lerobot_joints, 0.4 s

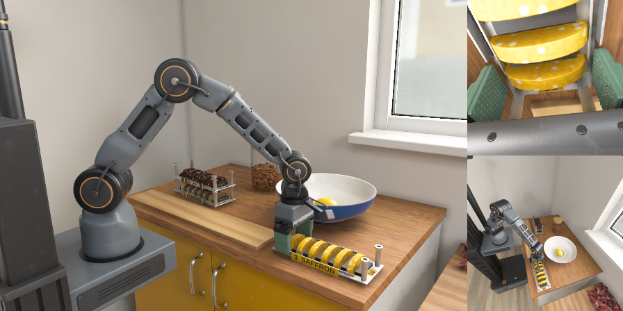R joints 50 32 103 0 45 41, 357 -353 926, 0 0 -100, -100 1 0, 91. Torso joints 518. Base. Camera -378 -805 1362, 73 64 -24, 65 -76 -3
{"j1.pos": 49.8, "j2.pos": 32.3, "j3.pos": 102.7, "j4.pos": -0.4, "j5.pos": 44.9, "j6.pos": 41.3, "grip.pos": 96, "t1.pos": 517.8, "forward.pos": 0.0, "left.pos": 0.0, "turn_left.pos": 0.0}

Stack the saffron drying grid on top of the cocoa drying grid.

{"j1.pos": 49.8, "j2.pos": 33.0, "j3.pos": 102.8, "j4.pos": -0.4, "j5.pos": 44.1, "j6.pos": 41.3, "grip.pos": 54, "t1.pos": 517.8, "forward.pos": 0.0, "left.pos": 0.0, "turn_left.pos": 0.0}
